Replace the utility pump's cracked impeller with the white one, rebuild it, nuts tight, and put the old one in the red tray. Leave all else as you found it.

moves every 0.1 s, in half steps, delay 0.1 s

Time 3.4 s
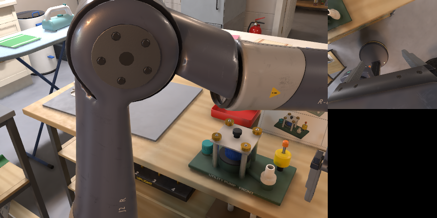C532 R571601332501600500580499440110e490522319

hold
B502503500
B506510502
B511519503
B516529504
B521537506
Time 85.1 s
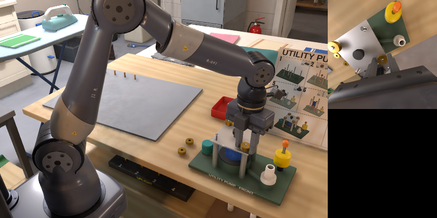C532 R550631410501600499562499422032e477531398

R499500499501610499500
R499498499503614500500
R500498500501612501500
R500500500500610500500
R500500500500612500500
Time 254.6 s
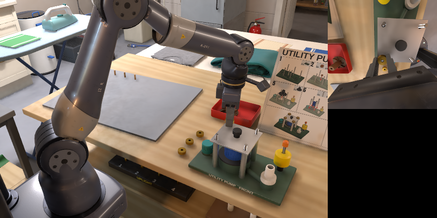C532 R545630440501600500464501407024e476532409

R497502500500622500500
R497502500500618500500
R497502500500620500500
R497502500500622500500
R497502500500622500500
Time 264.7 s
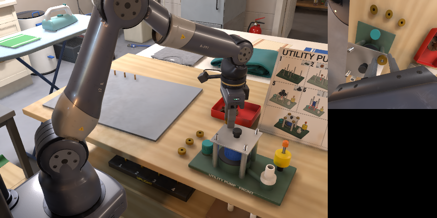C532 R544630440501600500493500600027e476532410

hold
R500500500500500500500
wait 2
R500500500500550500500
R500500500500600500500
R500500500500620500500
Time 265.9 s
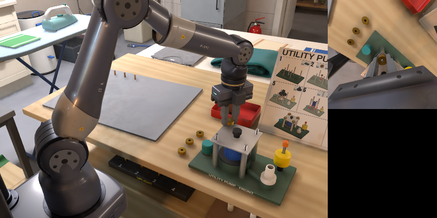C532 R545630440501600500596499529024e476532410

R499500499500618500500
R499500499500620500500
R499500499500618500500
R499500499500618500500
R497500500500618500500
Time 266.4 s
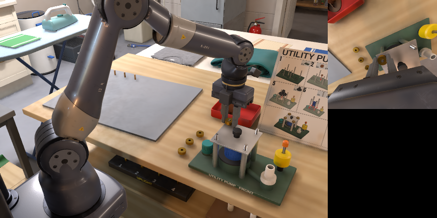C532 R545630440501600500568500427024e476532410

R497500500500622500500
R497500500500618500500
R497500500500620500500
R497500500500620500500
R497500500500620500500
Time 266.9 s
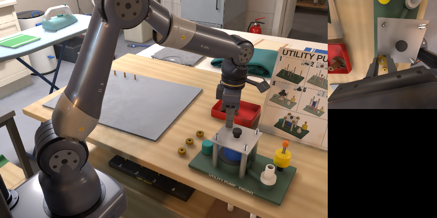C532 R545631440501600500463500407024e477532410

R497500500500618500500
R497500500500618500500
R497500500500620500500
R497500500500618500500
R499500501500620500500
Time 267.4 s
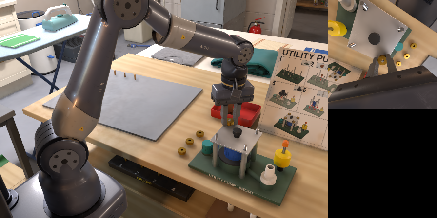C532 R545631440501600500400501493024e476532409

R499500501500616500500
R499500501500598500500
R499500501500576500510
R499500501500542500508
R500500500500514500500
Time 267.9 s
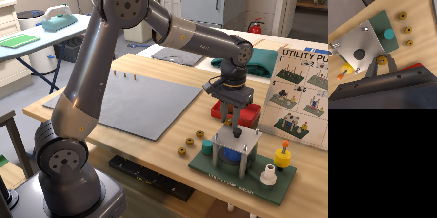C532 R544631440501600500431500572032e476532410

hold
R499498499500492500500
R499498499500450500500
R499498499500404500500
R500500500500384500500
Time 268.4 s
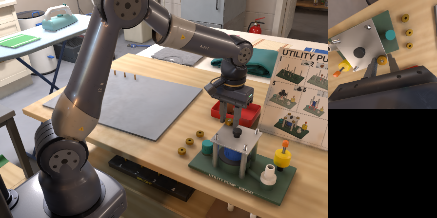C532 R544631440501600500416501554032e476532410

R500500500500382500500
R499500499500380500500
R499498499500380500500
R499498499500382500500
R500498500500380500500
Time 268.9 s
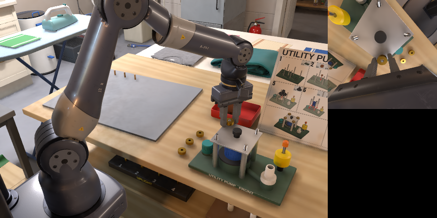C532 R544631440501600500414501449032e476532410

R499500499500382500500
R499500499500380500500
R499498499500382500500
R500498500500380500500
R500500500500382500500
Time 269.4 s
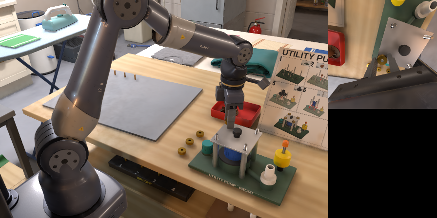C532 R544631440501600500509500400032e476532410

R499500499500382500500
R499498499500382500500
R499498499500382500500
R500500500500380500500
R500500500500380500500
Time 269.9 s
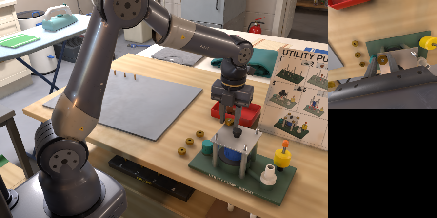C532 R544631440501600500593500464032e476532409

R499500499499382499500
R499498499499380499500
R499498499500380500500
R500498500500380500500
R499500499500382500500
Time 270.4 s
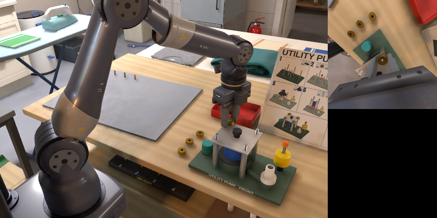C532 R544631440501600500572499569032e476532410

R499500499500386500500
R499500499500402500500
R500498500500426500468
R500498500500458500500
hold
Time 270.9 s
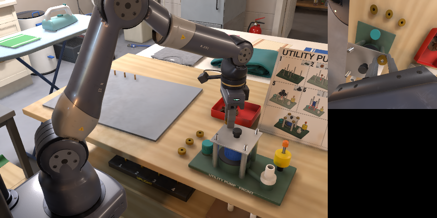C532 R544631440501600500493500600025e476532410

R500500500500498500500
hold
hold
R500500500500550500500
R500500500500600500500
R500500500500620500500
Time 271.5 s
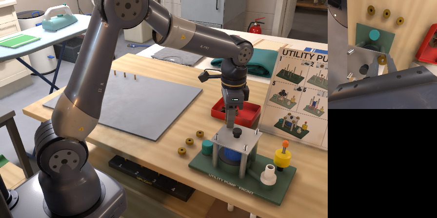C532 R544631440501600500516500599024e477532410

R500500500500618500500
R499500499500618500500
R499500499500620500500
R499500499500620500500
R499500499500618500500
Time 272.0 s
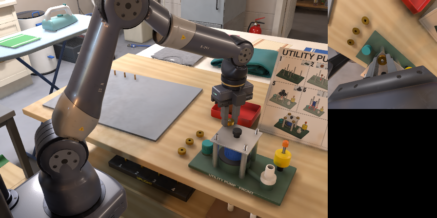C532 R545631440500600500596500529024e477532410

R499500499499618499500
R499500499499622499500
R499500499500620500500
R499500499500620500500
R499500499500620500500
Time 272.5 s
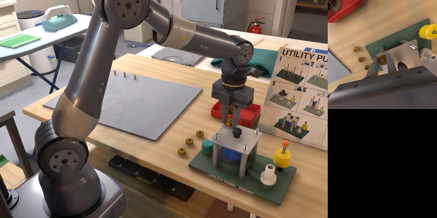C532 R545631440501600500568500427024e477532410

R497500500500622500500
R497500500500620500500
R497500500500618500500
R497500500500618500500
R497500500500620500500
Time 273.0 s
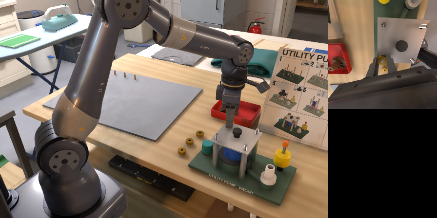C532 R545631440501600500464500407024e477532410

R497500500500620500500
R497500500500620500500
R497500500500618500500
R497500500500618500500
R497500500500620500500
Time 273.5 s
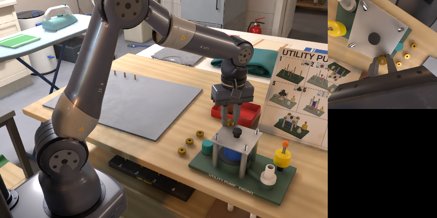C532 R545631440501600500400501492024e477532410

R499500501500618500500
R499500501500598500500
R499500501500574500510
R499500501500542500508
hold
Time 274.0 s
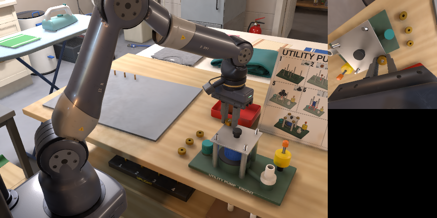C532 R544631440501600500431500572029e477532410

hold
R500498497500492500500
R499498499500450500500
R499498499500406500500
R500500500500386500500
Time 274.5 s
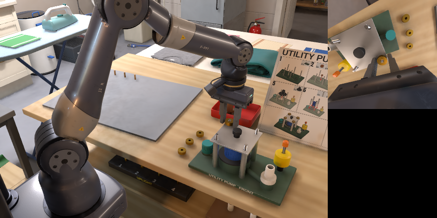C532 R544631440501600500417501555032e477532410

R500500500500378500500
R499498499500378500500
R499498499500382500500
R499500499500382500500
R500500500500380500500
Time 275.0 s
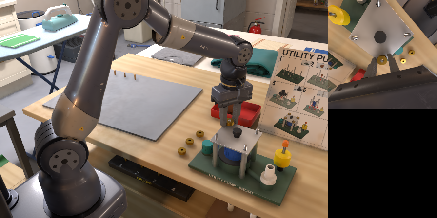C532 R544631440501600500414501449032e476532410

R500498500500380500500
R499498499500380500500
R499500499500380500500
R499500499500382500500
R500500500499382501500
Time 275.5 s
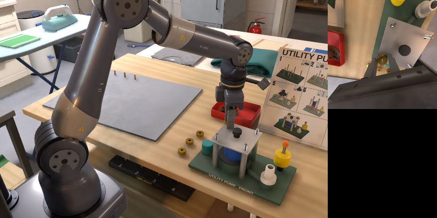C532 R544631440501600500508500400032e476532410

R500498500499380501500
R499498499500378500500
R499498499500378500500
R499500499500380500500
R500500500500380500500
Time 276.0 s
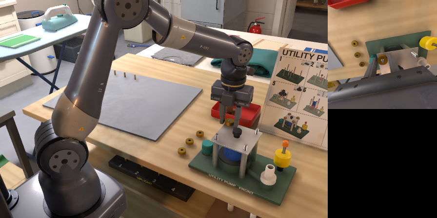C532 R544631440501600500593499464032e477532410

R499498499500380500500
R499498499500382500500
R499500499500380500500
R500500500500382500500
R500500500500382500500
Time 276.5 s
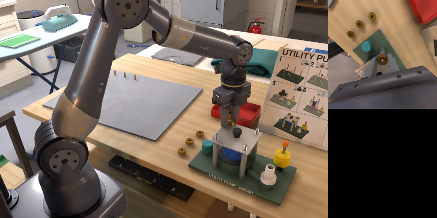C532 R544631440501600500573500568032e477532410

R499498499500382500500
R499498499500402500500
R499498499500426500468
R499500499500460500500
hold
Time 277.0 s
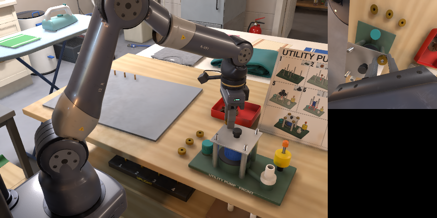C532 R544631440501600500493500600025e477532410

hold
R500500500500500500500
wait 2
R500500500500548500500
R500500500500594500500
R500500500501612499500
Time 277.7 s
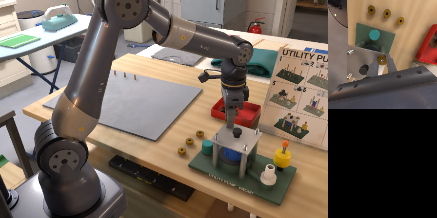C532 R544631440501600500515500599024e477532410

R500500500501612499500
R499500499500612500500
R499500499500614500500
R499500499500616500500
R499500499500614500500
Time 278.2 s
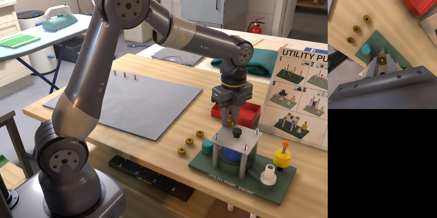C532 R545631440500600500593500536024e477532410

R499500499500614500500
R499500499500612500500
R499500499499614499500
R499500499499614499500
R499500499500616500500
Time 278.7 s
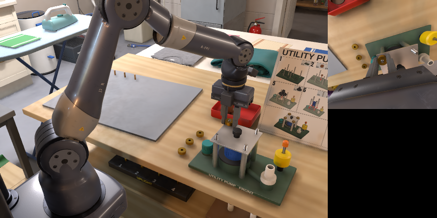C532 R545631440500600500577500436024e477532410

R499500499500614500500
R497500500500614500500
R497500500500612500500
R497500500500596500500
R497500500500580500500
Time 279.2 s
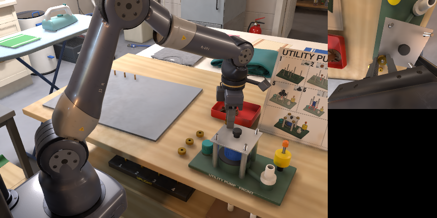C532 R545631440501600500483500401024e477532410

R497500500500574500500
R497500500500572500500
R497500500500574500500
R499500499500570500500
R499500499500546500500
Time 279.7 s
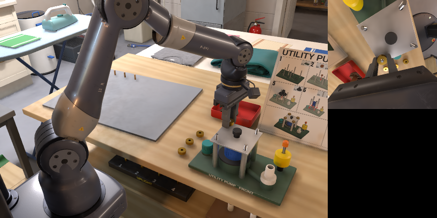C532 R544631440501600500426501433026e477532410

hold
hold
hold
R500500497500502500514
hold
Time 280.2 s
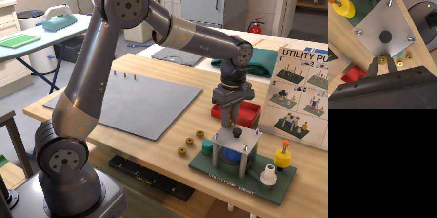C532 R544631440501600500418501443026e477532410

hold
hold
R500486500
R500462500
R497448503500486500500
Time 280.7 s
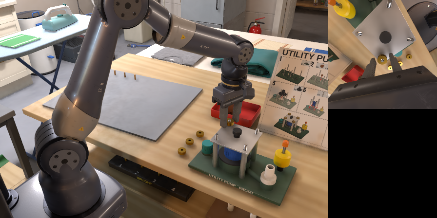C532 R545629440501600500417501444040e476532409

R492450509500460500500
R484466520500436500500
R472488534500422500500
R465508544500410500500
R465522544500406500500
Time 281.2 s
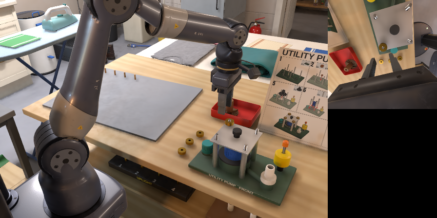C532 R540621446501600500456501410040e471529409

R466532542500402500500
R468540541500400500500
R470546538500400500500
R472548534500400500500
R473550532500400500500
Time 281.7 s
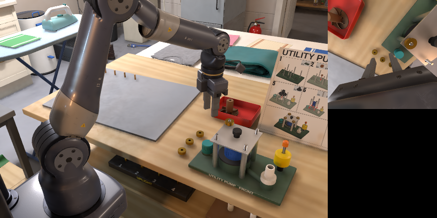C532 R532631457501600500545499411040e471531415

R474554531500400500500
R478556526500400500500
R483558522500400500500
R488554513501418501500
R493544505501452501500
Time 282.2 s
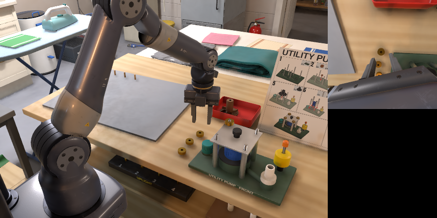C532 R526647465501600500599499483040e474535422

R499526499500480500500
R500512500
hold
hold
hold
hold
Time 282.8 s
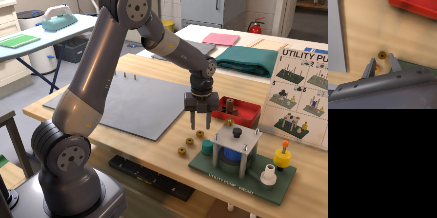C532 R526652465501600500600499498040e476537425

R500498497
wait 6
R497518500
R497538500
R499540499
R499530499
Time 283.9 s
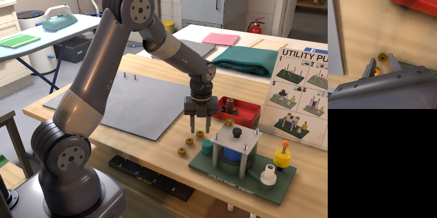C532 R525657465501600500600499498040e478539426

R499514499
hold
hold
R499500499500500500460
hold
hold
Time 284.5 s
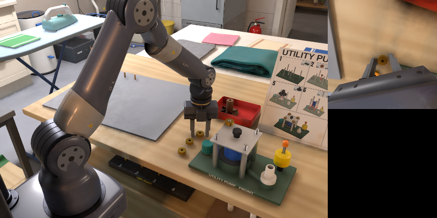C532 R525660465501600500600499498034e480541428

hold
hold
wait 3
R501482499500498500500
R501460496500492500500
R506432484500474500500
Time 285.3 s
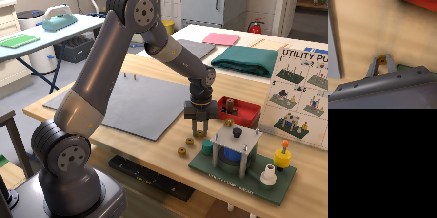C532 R525659465501600500600499498024e479540427

R512412473500456500500
R518398460500446500500
R522398450500444500500
R526402439500444500500
R528412434500444500500
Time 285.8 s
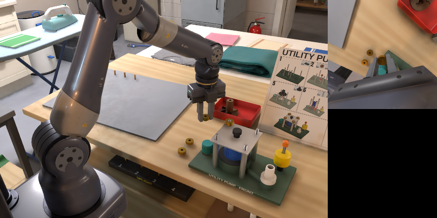C532 R529636457501600500593499537024e471531416

R535432421500442500500
R539456408499444501500
R545468398497442500500
R547476393499442499500
R547484396500444500500
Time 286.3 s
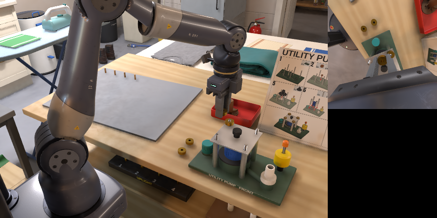C532 R539619434500600500561500579024e468527405

R543490403500448500500
R534504422499456499500
R523518445499466499500
R512530473499478499500
R504534490499488499500
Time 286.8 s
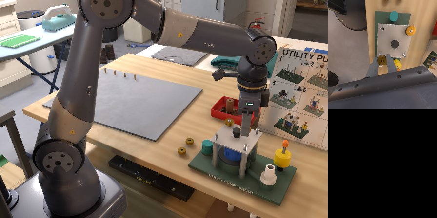C532 R549619411501600500522500598024e472528398

R499522499
hold
hold
hold
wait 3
R497506500
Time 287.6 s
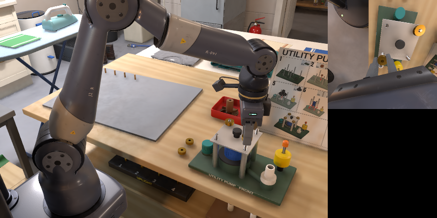C532 R550623410501600500516500599024e474529398

R497514500
R499516501
R500512500
R499510499
R499510499
